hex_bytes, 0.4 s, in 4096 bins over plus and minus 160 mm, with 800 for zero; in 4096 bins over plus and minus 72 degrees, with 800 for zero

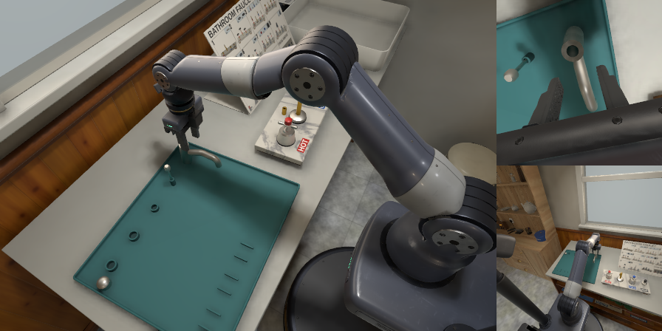R -170 633 554, 0 100 -1, 44 1 90, 44. Base. Camera 749, -1 81 59, 100 2 0

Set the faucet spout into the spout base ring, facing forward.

7EC80D9CB7ED84A7FF991800800800
